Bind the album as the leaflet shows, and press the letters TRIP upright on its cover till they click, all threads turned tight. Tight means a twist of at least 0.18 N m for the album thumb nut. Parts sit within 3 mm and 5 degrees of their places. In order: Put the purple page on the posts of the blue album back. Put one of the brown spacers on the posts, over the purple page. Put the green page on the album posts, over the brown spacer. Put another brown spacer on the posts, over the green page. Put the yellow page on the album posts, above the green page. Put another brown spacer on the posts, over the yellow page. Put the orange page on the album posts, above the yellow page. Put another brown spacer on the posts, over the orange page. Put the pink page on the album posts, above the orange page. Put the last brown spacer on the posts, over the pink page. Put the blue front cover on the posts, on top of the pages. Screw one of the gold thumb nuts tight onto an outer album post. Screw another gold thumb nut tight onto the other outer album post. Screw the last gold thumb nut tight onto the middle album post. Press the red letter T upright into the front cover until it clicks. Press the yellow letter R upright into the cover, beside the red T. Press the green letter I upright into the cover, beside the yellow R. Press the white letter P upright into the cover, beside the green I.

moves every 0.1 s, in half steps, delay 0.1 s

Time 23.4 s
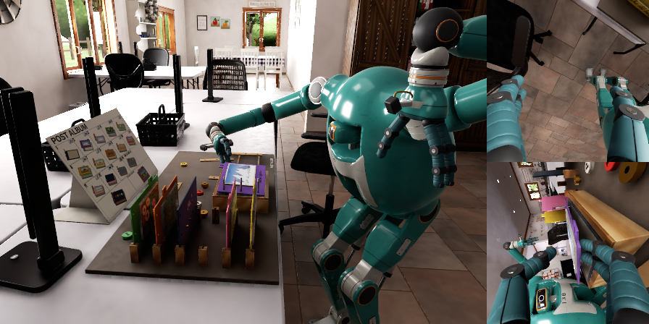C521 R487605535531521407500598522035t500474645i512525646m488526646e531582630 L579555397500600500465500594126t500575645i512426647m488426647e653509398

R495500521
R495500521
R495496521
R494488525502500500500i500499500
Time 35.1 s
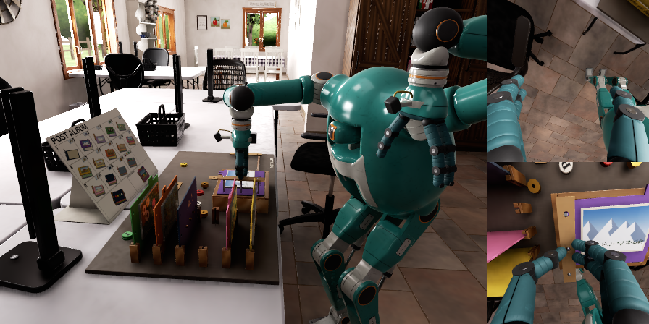C521 R498600488499600501508499600007t500490644i512514646m488514646e496552561 L579555397500600500465500594126t500575645i512426647m488426647e653509398

R500512500
R500512500
R500512502
R500512502
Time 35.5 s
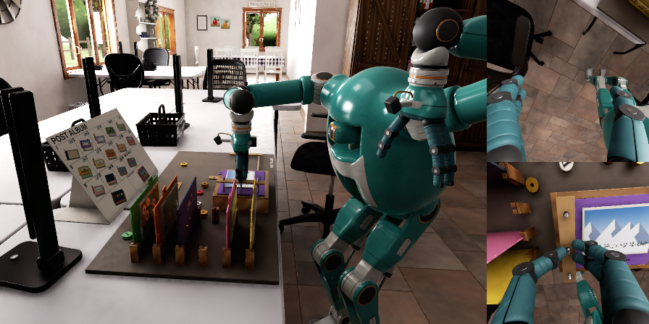C521 R498603488499600501508499600007t500489644i512514646m488514646e496554561 L579555397500600500465500594126t500575645i512426647m488426647e653509398

R500510502
R500510500
R500512500
R500512500
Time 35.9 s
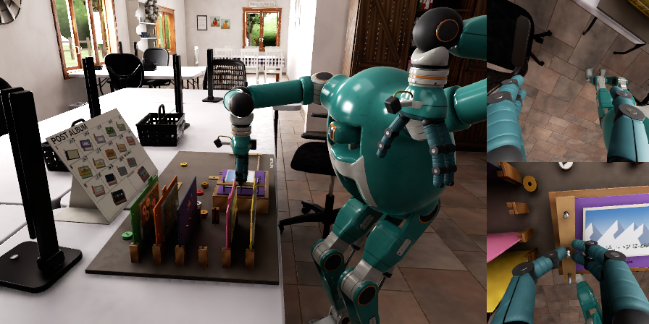C521 R498605488499600501508499600007t500489644i512514646m488514646e497555561 L579555397500600500465500594126t500575645i512426647m488426647e653509398

R500512500
R502512500
R502512500
R500512500
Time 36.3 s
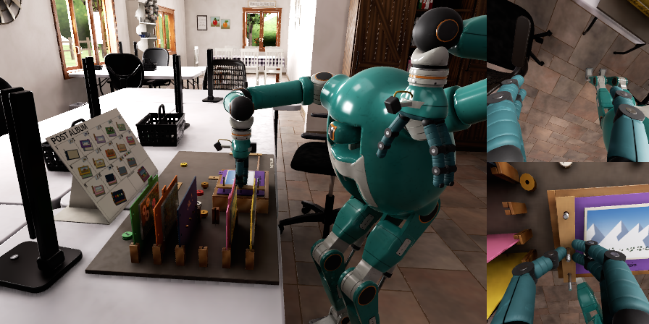C521 R498607488499600501508499600007t500489644i512514646m488514646e497556561 L579555397500600500465500594126t500575645i512426647m488426647e653509398

R500512500
R500510500
R500510500
R500512500
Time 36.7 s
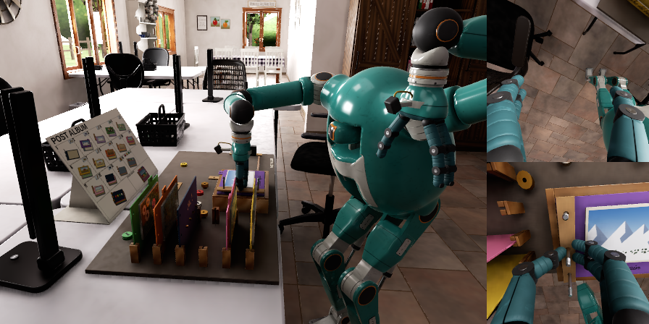C521 R498610488499600501508499600007t500489644i512514646m488514646e497557561 L579555397500600500465500594126t500575645i512426647m488426647e653509398

R500512500
R500508502
R500506502
R500500500
hold
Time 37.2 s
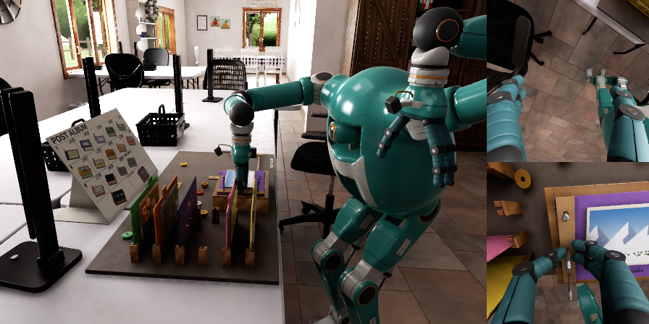C521 R498611488499600501508499600007t500489644i512514645m488514646e497558561 L580555397500600500465500594126t500575645i512426647m488426647e653509398

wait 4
Ri500493497
Rt500505497i500497498m500496498
Rt500495500i500503500m500503500
Rt500488501i500508501m500508500
Rt500486502i500509502m500510501
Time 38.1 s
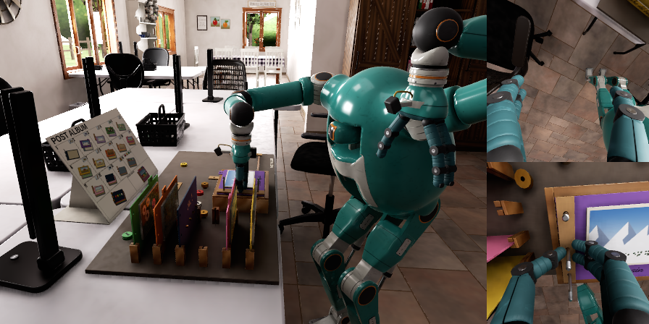C521 R498611488499600501508499600013t500486644i512516645m488515646e497558561 L579555397500600500465500594126t500575645i512426647m488426647e653509398

Rt500490501m500507501
Rt500496501
Ri500501500
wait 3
R500498500
R500494500
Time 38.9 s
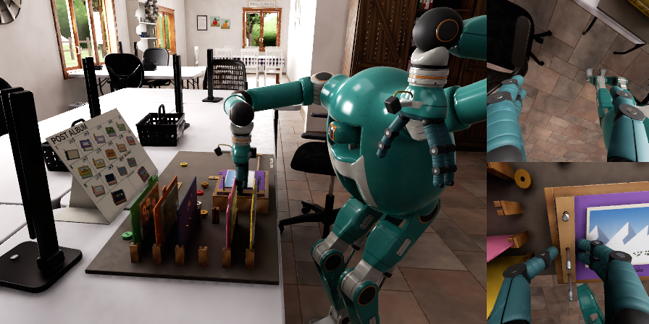C521 R498611488499600501508499600029t500476646i512522647m488522647e497558561 L579555397500600500465500594126t500575645i512426647m488426647e653509398

R500482500
R500470500
R496454501498496502500
R492444500494492501500
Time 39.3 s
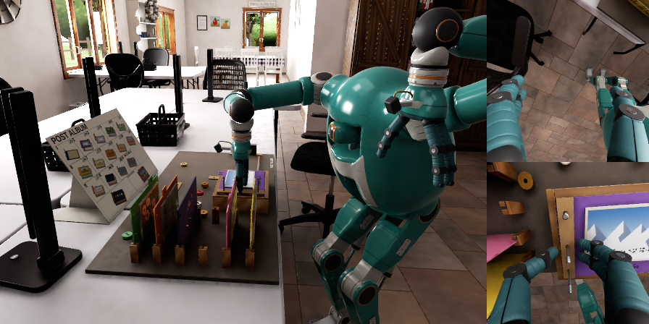C521 R498606488499600501507499600029t500476646i512522647m488522647e496555562 L579555397500600500465500594126t500575645i512426647m488426647e653509398

R480446500487484501500
R467452499481476504500
R455466500474466506500
R445478500469458509500
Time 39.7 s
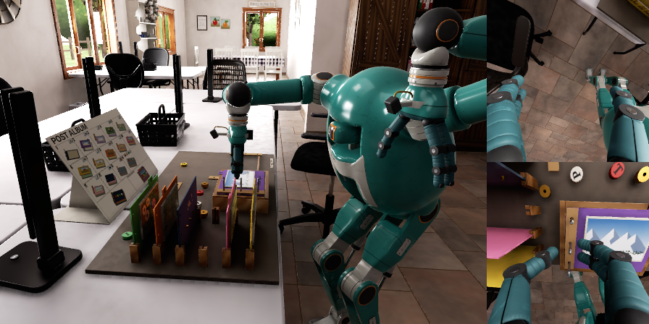C521 R493595487498599489493511599029t500476646i512522647m488522647e496551568 L579555397500600500465500594126t500575645i512426647m488426647e653509398

R439482499466454513500
R437484498464452516500
R437484496463454518500
R437486498464456523500
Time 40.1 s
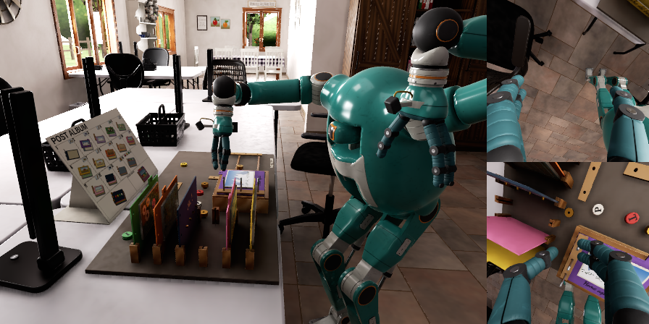C521 R480591487496593464458531585029t500476646i512522647m488522647e496554580 L579555397500600500465500594126t500575645i512426647m488426647e653509398

R437488498465458527500
R437492496465458529500
R438496494464460531500
R438502494465464535500
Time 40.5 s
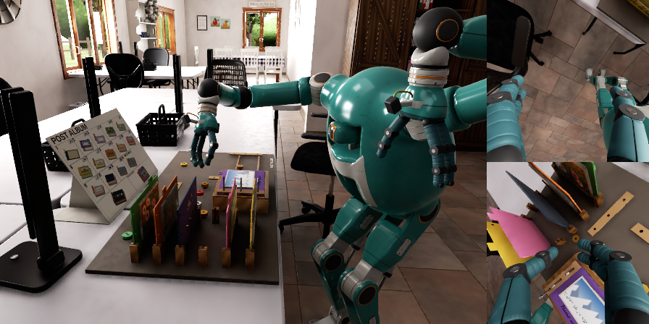C521 R466588485495580440428539558029t500476646i512522647m488522647e498560587 L579555397500600500465500594126t500575645i512426647m488426647e653509398

R438508492465466537500
R439510490465468539500
R439512490466470542500
R439514490468474544500
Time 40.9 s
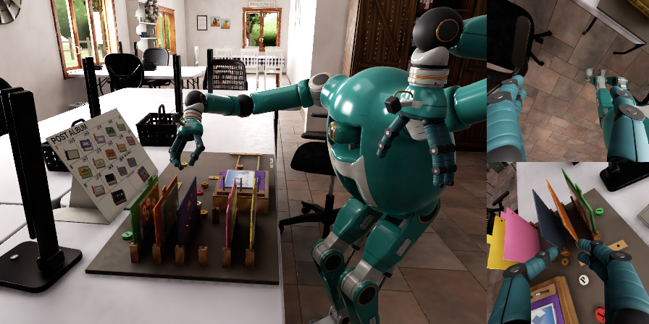C521 R453589483494560420408527528029t500476646i512522647m488522647e501571587 L579555397500600500465500594126t500575645i512426647m488426647e653509398

R443514487470478540500
R451514483474482535500
R466512478482488527500
R481514477490494516500
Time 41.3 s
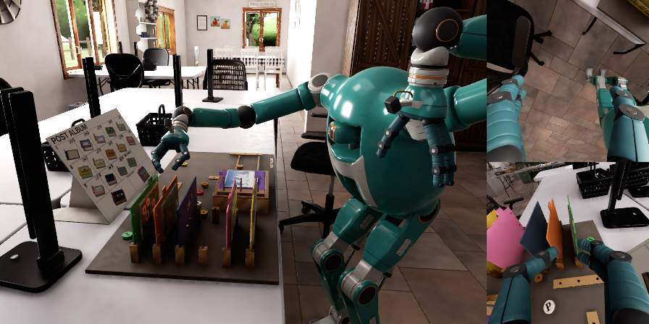C521 R441592479494540409401505509029t500476646i512522647m488522647e502579578 L579555397500600500465500594126t500575645i512426647m488426647e653509398

R490508481496498509500
R497504487
R499502494
R500502498500500500500
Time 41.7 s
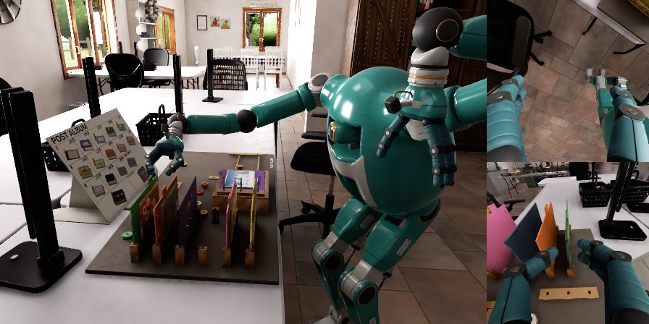C521 R439593476493537407400499507029t500476646i512522647m488522647e503579575 L579555397500600500465500594126t500575645i512426647m488426647e653509398

R500500500
hold
hold
R501500496t500502500i500499500m500499500
R499502494t500506498i500496499m500496499
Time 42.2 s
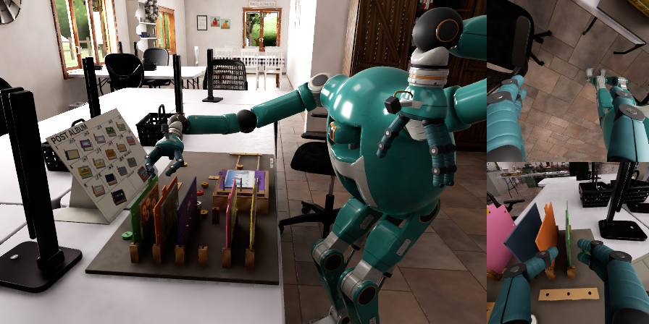C521 R439593476493537407400499507028t500477646i512522647m488522647e503579575 L579555397500600500465500594126t500575645i512426647m488426647e653509398

R499506487t500504500i500496500m500497500
R500508484t500504499i500497499m500497499
R500508480t500508497i500494498m500494498
R499510477t500501500i500499500m500499500
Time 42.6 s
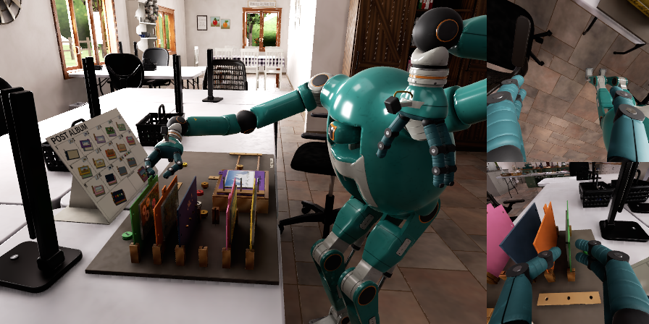C521 R439595472493537407400499507018t500482644i512518646m488518646e503579571 L579555397500600500465500594126t500575645i512426647m488426647e653509398

R499512475t500505498i500495499m500496499
R499510475t500498501i500501501m500502501
R499508479t500504499i500496499m500496499
R498508483t500496502i500502501m500501501
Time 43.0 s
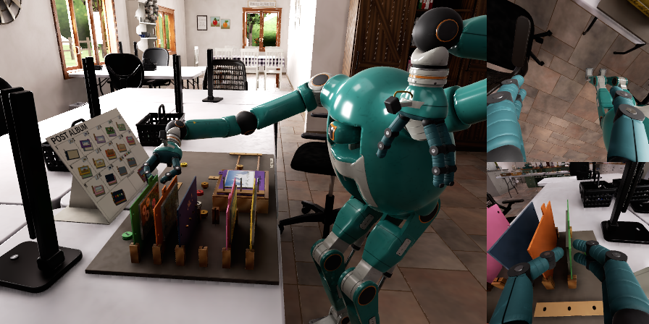C521 R439597467493537407400500507014t500485644i512516646m488516645e503579566 L579555397500600500465500594126t500575645i512426647m488426647e653509398

R499504487
R500502492
hold
hold
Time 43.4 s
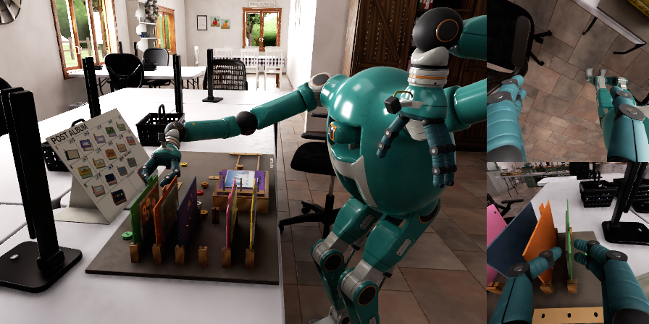C521 R439597465493537407400499507018t500481645i512517646m488517646e503579564 L579555397500600500465500594126t500575645i512426647m488426647e653509398

hold
Rt500505500i500496500m500496500
hold
Rt500505500i500495500m500496500
Rt500505500i500495500m500496500
Rt500505500i500495500m500496500
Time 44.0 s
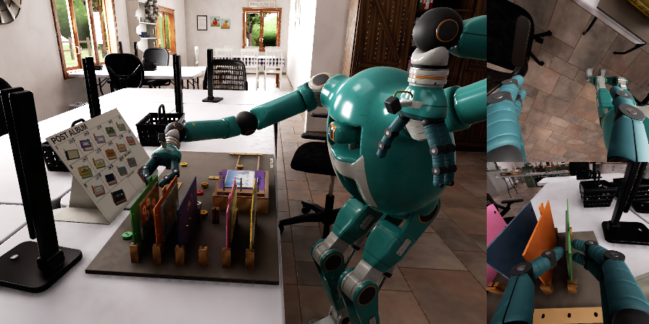C521 R439597465493537407400499507010t500486645i512513646m488513646e503579564 L579555397500600500465500594126t500575645i512426647m488426647e653509398

Rt500505500i500495500m500496500
Rt500501500i500499500m500500501
Rt500512494i500491496m500491496
Rt500524486i500481490m500482491
Rt500532479i500474486m500475486
R500496500t500530480
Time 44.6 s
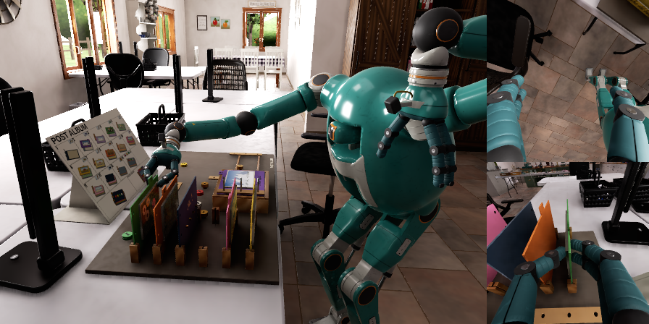C521 R439598465493537407400499507002t500491645i512510646m488510646e503579564 L579555397500600500465500594126t500575645i512426647m488426647e653509398

R500486500t500530480m500476487
R500470500
R500452500
R501438506
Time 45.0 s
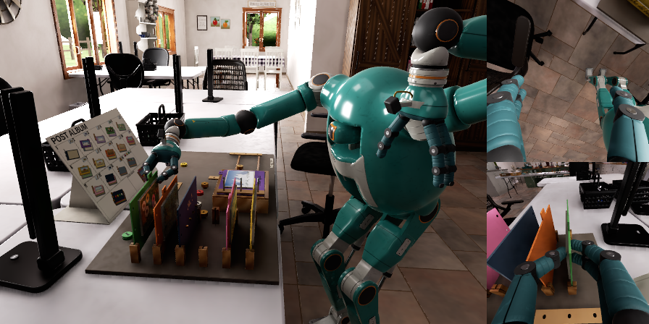C521 R439592465493537407400499507001t500491644i512510646m488510646e502576565 L579555397500600500465500594126t500575645i512426647m488426647e653509398

R501428515
R503426533
R505426550
R506432565
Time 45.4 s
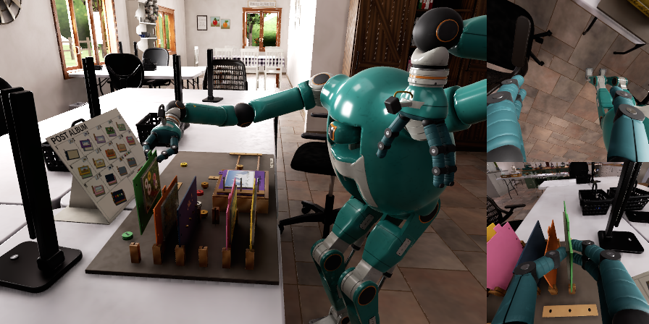C521 R439576472493538408400499508001t500492644i512510646m488510646e499570573 L579555397500600500465500594126t500575645i512426647m488426647e653509398

R505440579500500498500
R506456590499500496500
R507470598497500493500
R509482598498500491500t500529482i500474486m500475487
